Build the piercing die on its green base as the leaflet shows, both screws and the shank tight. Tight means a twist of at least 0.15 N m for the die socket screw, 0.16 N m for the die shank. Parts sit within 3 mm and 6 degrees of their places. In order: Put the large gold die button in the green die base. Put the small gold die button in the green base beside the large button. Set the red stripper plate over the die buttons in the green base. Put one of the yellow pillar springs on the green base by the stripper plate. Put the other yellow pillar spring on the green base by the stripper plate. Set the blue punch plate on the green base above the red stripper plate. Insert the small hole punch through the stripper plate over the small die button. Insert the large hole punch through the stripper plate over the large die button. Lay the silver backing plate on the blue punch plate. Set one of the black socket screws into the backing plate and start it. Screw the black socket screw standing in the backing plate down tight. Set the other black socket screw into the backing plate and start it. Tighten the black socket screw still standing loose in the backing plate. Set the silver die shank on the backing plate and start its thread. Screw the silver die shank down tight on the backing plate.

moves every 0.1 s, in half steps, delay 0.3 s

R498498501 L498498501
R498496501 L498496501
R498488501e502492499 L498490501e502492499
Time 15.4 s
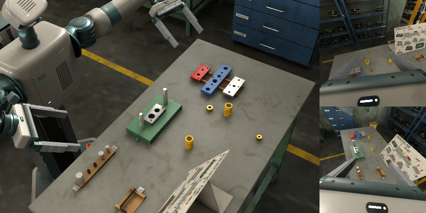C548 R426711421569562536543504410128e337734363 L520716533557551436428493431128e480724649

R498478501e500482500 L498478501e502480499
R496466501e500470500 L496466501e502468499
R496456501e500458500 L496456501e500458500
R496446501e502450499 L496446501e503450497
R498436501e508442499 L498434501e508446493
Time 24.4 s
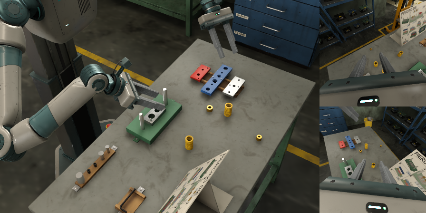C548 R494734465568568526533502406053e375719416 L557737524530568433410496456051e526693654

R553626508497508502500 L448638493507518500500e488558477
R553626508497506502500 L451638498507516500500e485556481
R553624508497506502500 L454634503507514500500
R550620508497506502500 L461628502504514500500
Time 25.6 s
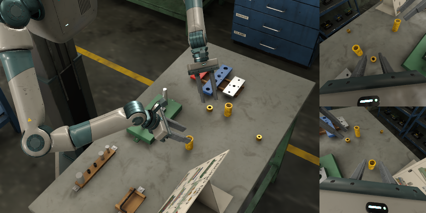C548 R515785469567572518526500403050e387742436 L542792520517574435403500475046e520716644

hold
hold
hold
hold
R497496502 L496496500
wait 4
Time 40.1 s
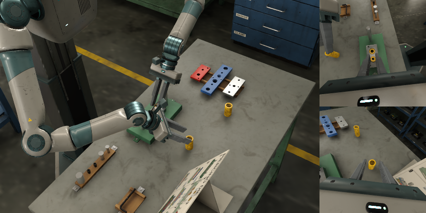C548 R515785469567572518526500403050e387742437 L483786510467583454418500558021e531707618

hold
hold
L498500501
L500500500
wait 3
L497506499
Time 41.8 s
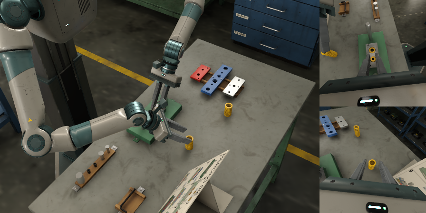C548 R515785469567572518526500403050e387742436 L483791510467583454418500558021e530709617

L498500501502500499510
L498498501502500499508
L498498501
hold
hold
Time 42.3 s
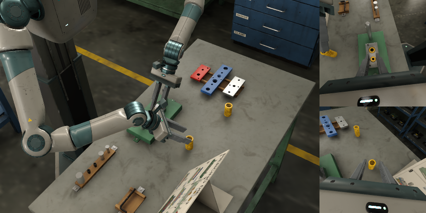C548 R515785469567572518526500403050e387742436 L483791510468583454418500558031e530709617

hold
L499474503
L502446506
L511410517498500501500
L521390532498500501509
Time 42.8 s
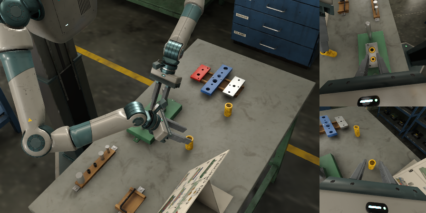C548 R515785469567572518526500403050e387742436 L483790510468583455418500558029e531709617

L539388553e520418568
L556402576498500501507e510418593
L570430593497500502500e497426614
L579456604495502503508
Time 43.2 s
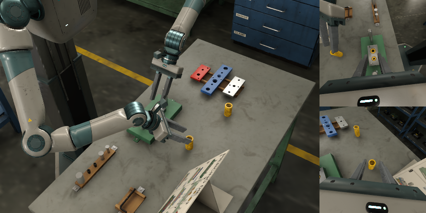C548 R515785469567572518526500403050e387742436 L486775514468583454418500557038e534699623

L583482610
L586500611496502505507
L586514611
L585526609497500502507
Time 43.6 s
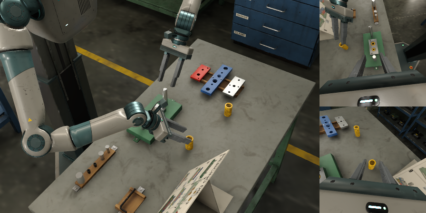C548 R515785469567572518526500403050e387742436 L499766529467581452418501558053e532689643

L583536610497500502500
L584542608497500502500e464494566
L581548607497500502500e469498551
L581554603497500502500e474502541
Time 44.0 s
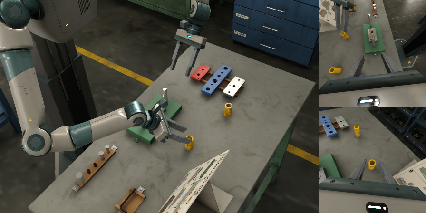C548 R515785469567572518526500403050e387742436 L513769547465580451418500558067e525686660

Re507494496 L577560600
L574564595498500501500
L561564580
L547562562498500501500
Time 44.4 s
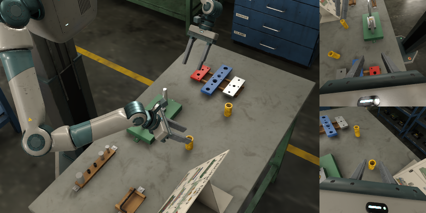C548 R515785469567572518526500403050e387742436 L527778564463578449418500558067e520686668

L527552538
L511538517
L502522503
hold
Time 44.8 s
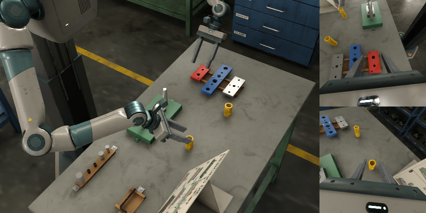C548 R515785469567572518526500403050e387741436 L536788576462577448419499558067e518690668

hold
hold
L497498499
hold
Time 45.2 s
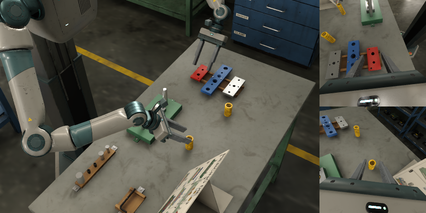C548 R515785469567572518526500403050e387741436 L536792576463577448419500558067e519692668

hold
hold
L496496498
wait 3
L492516495
L488534489
L487542487
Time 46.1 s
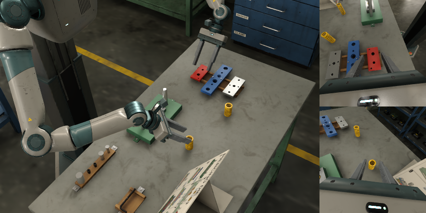C548 R515785469567572518526500403050e387741436 L536791576463577448419500558067e519692668

L488534489
L491520494
hold
hold
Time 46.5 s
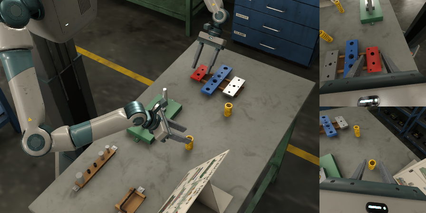C548 R515785469567572518526500403050e387741436 L535797574463577448419500558067e519695665

hold
L497498499499500498474
hold
hold
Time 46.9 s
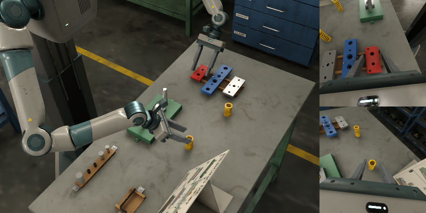C548 R515785469567572518526500403050e387741436 L534798574463577448418500558067e519696665

hold
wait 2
L490478488
L478458474
L461432451500500500500
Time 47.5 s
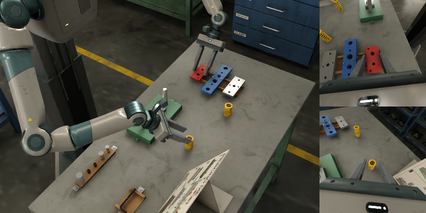C548 R515785469567572518526500403050e387741436 L534798574463577448419500558052e519696665

L446416435
L434412421
L429412413e522472479
L426418407
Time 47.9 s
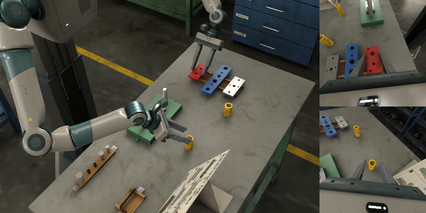C548 R515785469567572518526500403050e387741436 L530791568463577448418500558052e519692666

L423420407
L422424405
L420428406
L418432403
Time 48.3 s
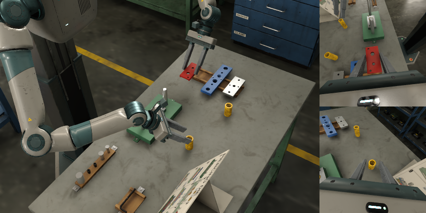C548 R515785469567572518526500403050e387741436 L518777554463577448418500558052e523688663

L417438401e538494423
L417444397
L415452395
L413468395
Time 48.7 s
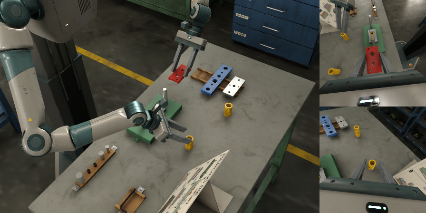C548 R515785469567572518526500403050e387741436 L506767538463577448418500558052e528687654

L411484396
L416512400e522536379
L421540408
L438572426
